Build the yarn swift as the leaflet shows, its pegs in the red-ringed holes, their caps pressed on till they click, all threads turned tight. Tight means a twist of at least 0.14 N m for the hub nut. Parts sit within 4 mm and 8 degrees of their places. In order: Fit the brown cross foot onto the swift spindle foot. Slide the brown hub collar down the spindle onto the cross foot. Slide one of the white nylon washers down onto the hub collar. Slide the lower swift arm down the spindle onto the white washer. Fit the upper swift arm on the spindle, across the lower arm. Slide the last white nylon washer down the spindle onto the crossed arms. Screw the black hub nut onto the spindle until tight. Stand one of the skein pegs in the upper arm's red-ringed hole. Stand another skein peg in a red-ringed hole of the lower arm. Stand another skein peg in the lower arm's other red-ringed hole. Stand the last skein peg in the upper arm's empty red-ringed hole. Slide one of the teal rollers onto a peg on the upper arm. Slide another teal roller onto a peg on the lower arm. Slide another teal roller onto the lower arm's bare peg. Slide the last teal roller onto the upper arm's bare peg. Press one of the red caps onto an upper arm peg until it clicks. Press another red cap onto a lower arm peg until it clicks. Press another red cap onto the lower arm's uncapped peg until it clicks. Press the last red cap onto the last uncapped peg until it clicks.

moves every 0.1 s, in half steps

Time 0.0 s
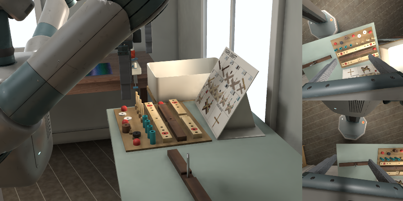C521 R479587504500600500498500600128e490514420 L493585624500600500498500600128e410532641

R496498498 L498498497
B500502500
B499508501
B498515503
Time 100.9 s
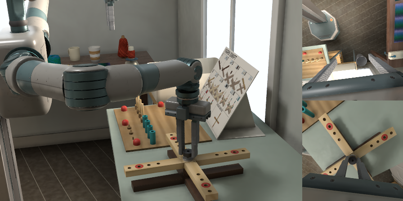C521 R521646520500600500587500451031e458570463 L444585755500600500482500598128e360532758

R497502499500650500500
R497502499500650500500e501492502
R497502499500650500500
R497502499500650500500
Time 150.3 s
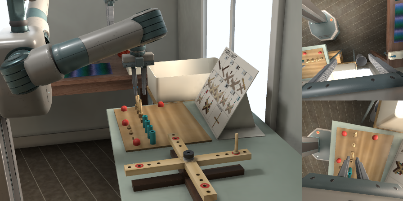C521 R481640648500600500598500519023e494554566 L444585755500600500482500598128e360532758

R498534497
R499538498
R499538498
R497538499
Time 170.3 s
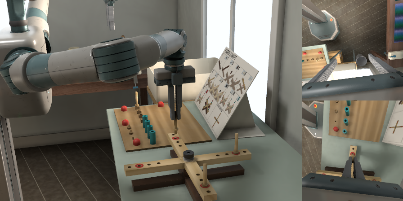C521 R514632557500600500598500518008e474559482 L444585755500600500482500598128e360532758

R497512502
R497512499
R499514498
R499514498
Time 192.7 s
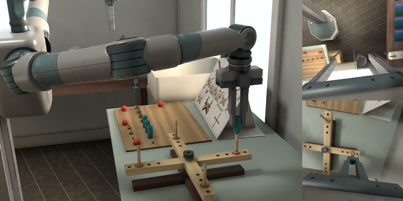C521 R560626527500600500598500519021e482561492 L444585755500600500482500598128e359532758

R497514499
R497516499
R499518498
R499524498
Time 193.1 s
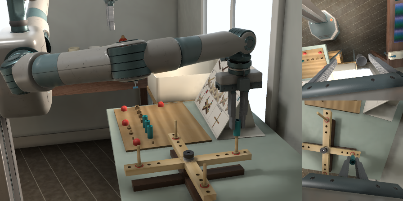C521 R560628527500600500598500519021e482562492 L444585755500600500482500598128e359532758

R497536499
R497548499
R497554499
R499552498
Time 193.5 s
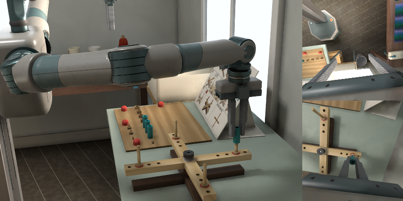C521 R560635527500600500598500519021e482566491 L444585755500600500482500598128e359532758

R499544498
R497534499
R497522499
R497512499
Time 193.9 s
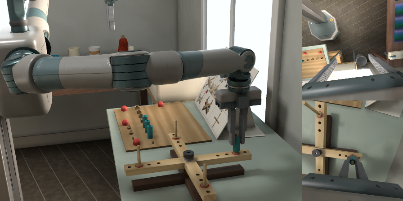C521 R560642527500600500598500519021e483569491 L444585755500600500482500598128e359532758

hold
hold
hold
R497498499500500500514
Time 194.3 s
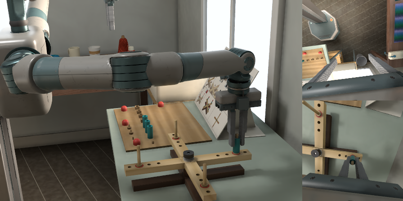C521 R560643527500600500598500519021e483569491 L444585755500600500482500598128e359532758

hold
hold
hold
R499496498
R499478498
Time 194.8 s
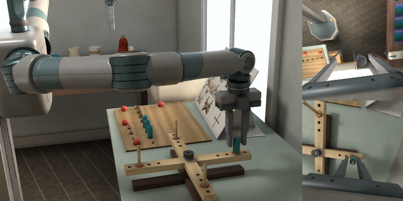C521 R560643527500600499598500519035e483569491 L444585755500600500482500598128e359532758

R497454499e500476507
R495420503e499460510
R487398510e493450508
R465398532
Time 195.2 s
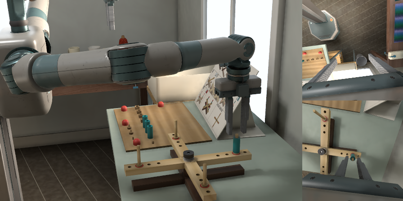C521 R559630528500600500598500519035e482564491 L444585755500600500482500598128e359532758

R440418556
R420456577
R408488588
R401512597
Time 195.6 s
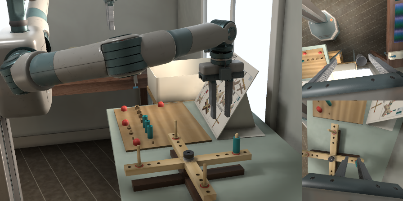C521 R549623538501600499598500519035e479558489 L444585755500600500482500598128e359532758

R398522599e495494496
R398526599e499492503
R398526599
R397526601
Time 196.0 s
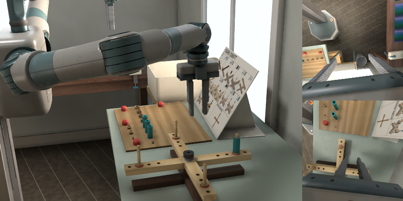C521 R531627556501600499598499519035e478557488 L444585755500600500482500598128e360532758

R397526601
R397528601
R398526599e524494542
R398526599e527490551
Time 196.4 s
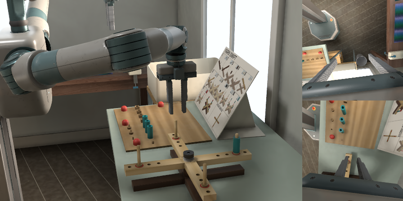C521 R515632572501600499598499519035e481556494 L444585755500600500482500598128e360532758

R398526599e531488561
R398526599e533490569
R401530597e534494575
R412542583
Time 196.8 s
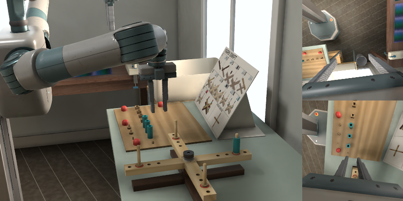C521 R499637588501600499598500519035e486554504 L444586755500600500482500598128e360532758

R430558566
R454564540
R476560518503500501500
R490540506
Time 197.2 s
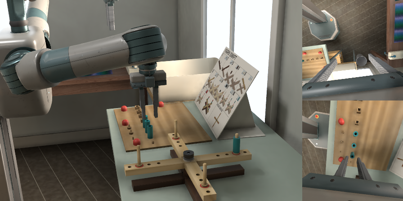C521 R492645595500600499598500519035e491558513 L444586755500600500482500598128e360532758

hold
hold
hold
hold
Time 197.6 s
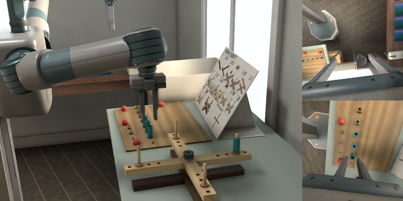C521 R491648596500600500598500519035e491559513 L444585755500600500482500598128e359532758

hold
hold
hold
R500498496
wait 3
R498500497
hold
hold
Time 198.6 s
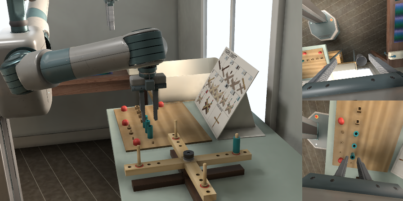C521 R491648595500600500598500519035e491560513 L444585755500600500482500598128e359532758

R499510498
R499522498
R499534498
R499538498
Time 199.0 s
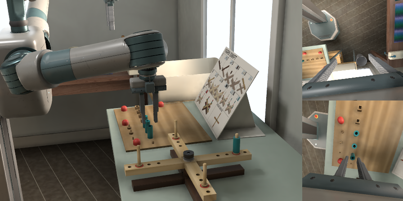C521 R491651595500600500598500519035e492562513 L444585755500600500482500598128e359532758

R497538499
R497536499e507518508
R496534498
R498530497
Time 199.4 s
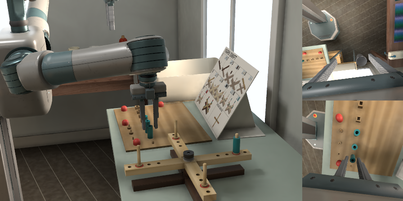C521 R491657595500600500598500519035e493565514 L444585755500600500482500598128e359532758

R499524498
R499514498
hold
hold
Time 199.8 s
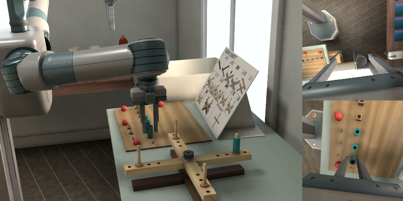C521 R491660595500600500598500519035e493567514 L444585755500600500482500598128e359532758

hold
R499500498500500500475
hold
hold
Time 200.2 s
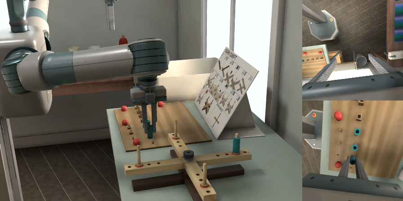C521 R491661595500600500598500519021e493567515 L444585755500600500482500598128e359532758

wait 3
R499478498
R498454497
R501420490
R503400477
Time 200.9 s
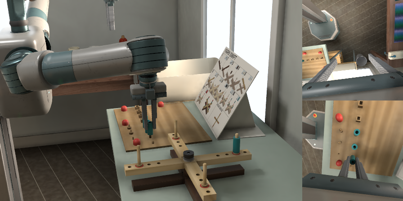C521 R491657595500600500598500519021e492564513 L444586755500600500482500598128e359532758

R513394451e465442448
R521402425e455450422
R531424399e447470404
R536442382e441488393
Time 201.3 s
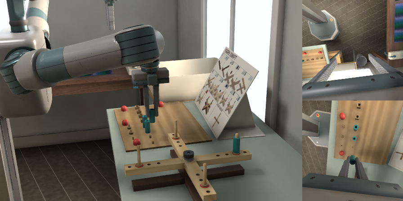C521 R494641587500600500598500519021e486555502 L444585755500600500482500598128e359532758

R539458371e437502391
R541462368
R539466369
R539466369
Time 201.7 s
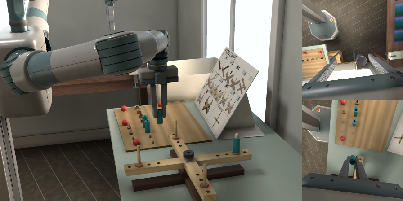C521 R501633565500600501598500519021e475556484 L444585755500600500482500598128e359532758

R541466368
R541466368e435512427
R541464368
R539464369
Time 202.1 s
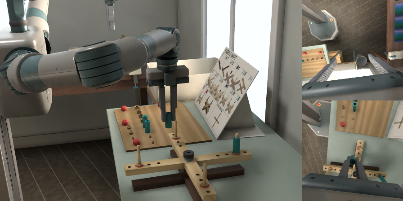C521 R509627544500600501598500519021e464559471 L444585755500600500482500598128e360532758

R539466369
R539466369
R541466368e456512463
R541466368e461508469
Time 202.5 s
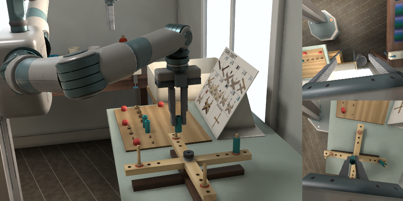C521 R515622523500600501598500519021e455562463 L444585755500600500482500598128e360532758

R541464368e468502477
R540466370
R540466370
R540466370
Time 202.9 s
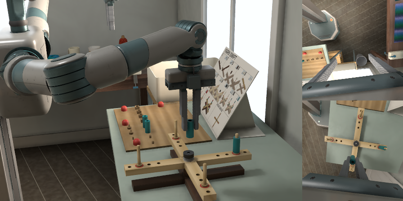C521 R521617504500600501598500519021e450563459 L444585755500600500482500598128e360532758

R539470376
R535478385
R525498416
R516516447
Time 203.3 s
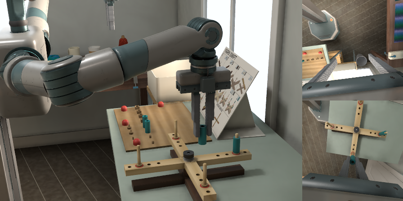C521 R528613483500600501598500519021e449564458 L444585755500600500482500598128e360532758

R507520475
hold
hold
hold
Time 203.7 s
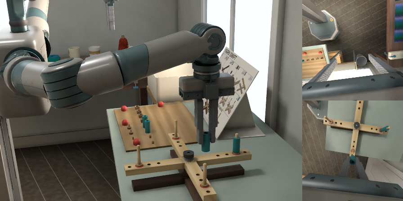C521 R529616480500600500598500519021e449565458 L444585755500600500482500598128e360532758

R498500501
hold
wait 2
R498498504
hold
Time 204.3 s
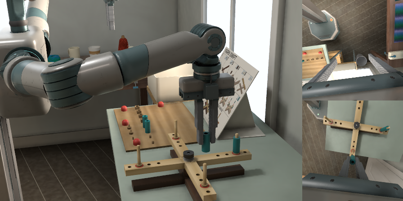C521 R529616480500600500598500519021e449565458 L444585755500600500482500598128e360532758

hold
hold
hold
R498510504
R497522506
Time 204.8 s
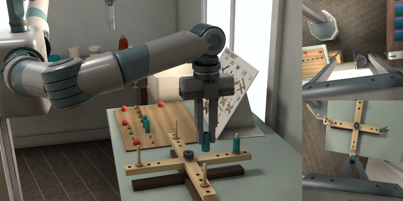C521 R529616480500600500598500519021e449565458 L444585755500600500482500598128e360532758

R495530507
R497532506e496504498
R496532505
R498530504
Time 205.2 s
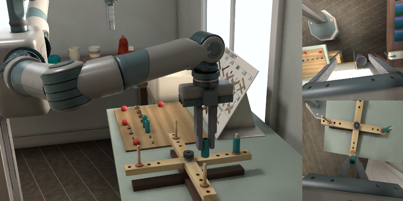C521 R529622481500600500598500519021e449566457 L444585755500600500482500598128e360532758

R498524501
R497520499
R497516499
R497514499
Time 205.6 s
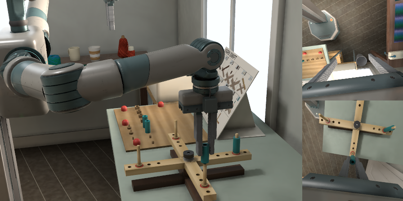C521 R529626481500600500598500519021e448568457 L444585755500600500482500598128e360532758

R498514501
R498514501
R498518501
R497524499
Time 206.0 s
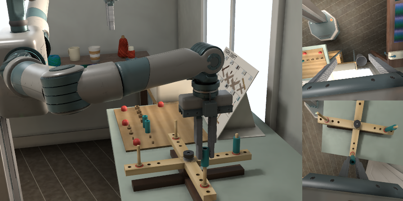C521 R529628481500600500598500519021e448569456 L444585755500600500482500598128e360532758

R497536499
R498548501
R498552501
R498552501
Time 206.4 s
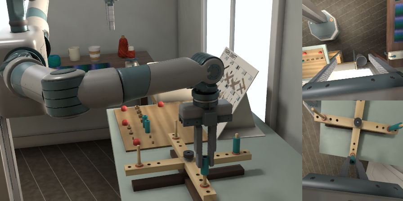C521 R529635482500600500598500519021e448571456 L444585755500600500482500598128e360532758

R497544499
R497534499
R497522499
hold
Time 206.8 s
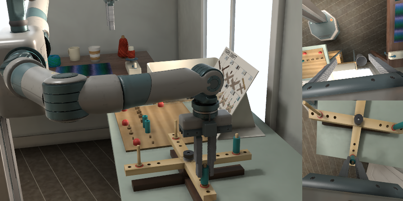C521 R529642481500600500598500519021e448573456 L444585755500600500482500598128e360532758

R498504501
hold
hold
hold
R497498499500500500514
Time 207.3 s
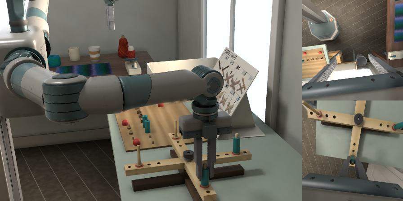C521 R529643482500600500598500519021e448573456 L444585755500600500482500598128e360532758

hold
hold
hold
R498494501
R498478501
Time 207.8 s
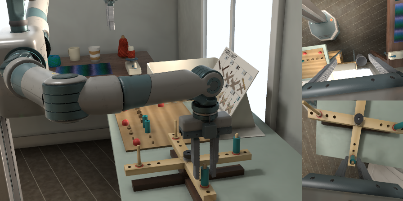C521 R529643481500600500598500519035e448573456 L444585755500600500482500598128e360532758

R499454505
R493428520e500474504
R485412541
R475422572
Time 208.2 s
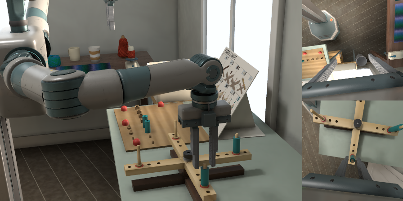C521 R528634484500600500598500519035e448570456 L444585755500600500482500598128e360532758

R466442601
R459470621
R457488629e525482520
R454498633e530478524
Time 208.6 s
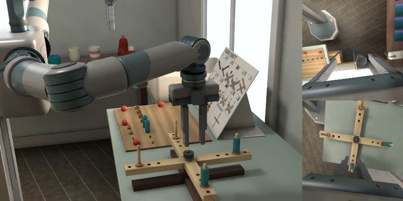C521 R523627502500600499598500519035e450567458 L444585755500600500482500598128e360532758

R454502635e536476530
R454502635e541476534
R454504635e546476540
R455504634
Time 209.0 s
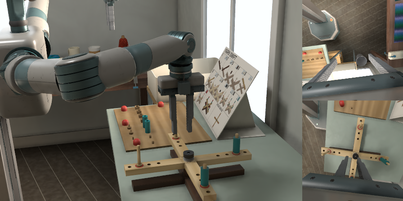C521 R517627521500600499598500519035e456563463 L444585755500600500482500598128e360532758

R455506634
R455504634
R455504634e562472568
R454504633e565472576
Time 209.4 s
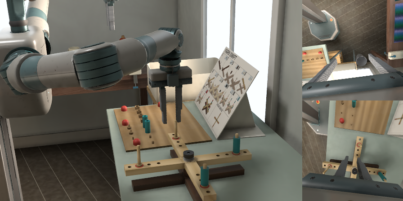C521 R509628545500600499598500519035e466559473 L444585755500600500482500598128e360532758

R454504633e564468583
R454504633e565470592
R453504634e564472599
R455504634e564476606
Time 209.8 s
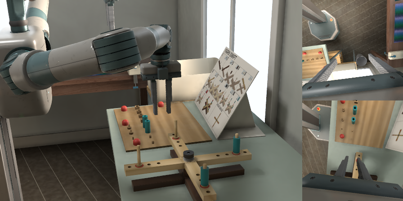C521 R502629567500600499598500519035e476554487 L444585755500600500482500598128e360532758

R455504634e561476613
R455504634e557478618
R454508633e552480625
R456520627
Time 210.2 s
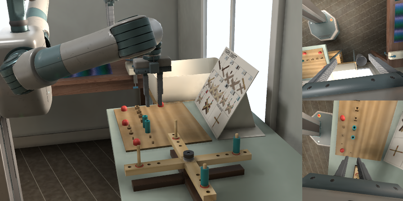C521 R496630586500600499598500519035e486549506 L444585755500600500482500598128e360532758

R458538619
R466566593
R476584567
R486584536
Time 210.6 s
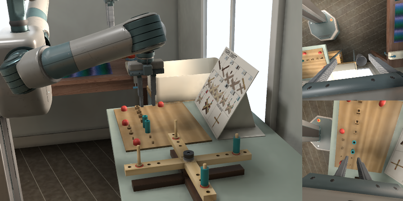C521 R489639606500600499598500519035e492552524 L444586755500600500482500598128e360532758

R493568516
R496542505
hold
R497506499
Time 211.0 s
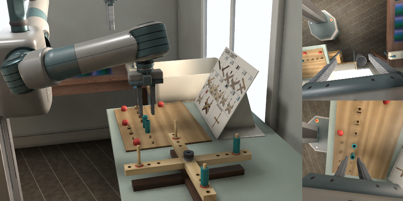C521 R489648608500600500598500519035e495558527 L444585755500600500482500598128e359532758

Re499496503
hold
hold
hold
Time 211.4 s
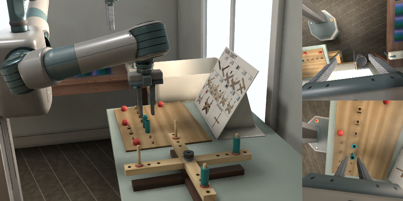C521 R489648608500600500598500519035e494557527 L444585755500600500482500598128e359532758

R499510498
R498522497
R498534497
R498538497
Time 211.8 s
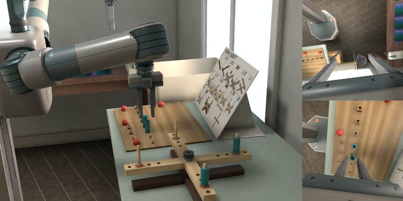C521 R489651608500600500598500519035e495559527 L444585755500600500482500598128e359532758

R499538498
R499536498
R499534498
R498532497
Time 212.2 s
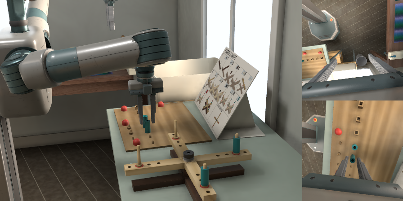C521 R489657608500600500598500519035e496563528 L444585755500600500482500598128e359532758

R499522498
R499514498
R499506498
hold
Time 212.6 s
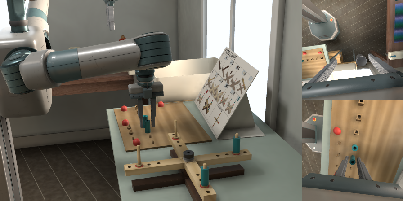C521 R489660608500600500598500519035e497565528 L444585755500600500482500598128e359532758

hold
R499498498500500500475
hold
hold
